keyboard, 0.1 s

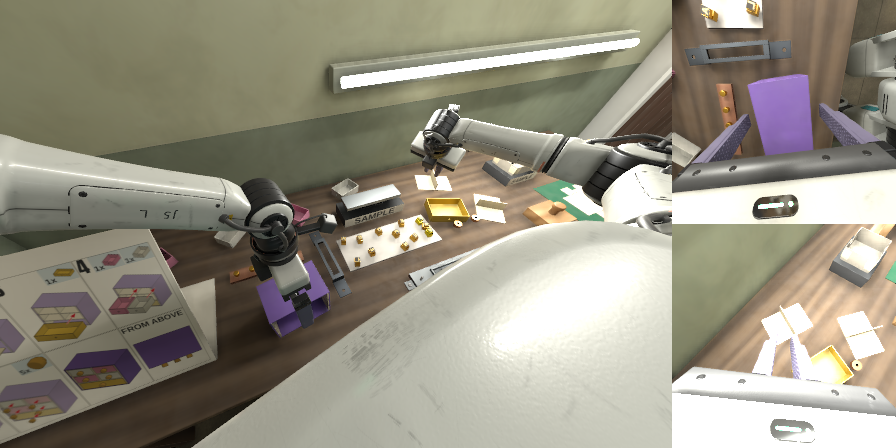R 316 449 611, 33 80 50, 78 7 -63, 24. L -91 466 202, 0 100 0, 49 0 -87, 128. Base. Camera 552, 0 76 65, 100 0 0

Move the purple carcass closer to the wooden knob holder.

L> x36
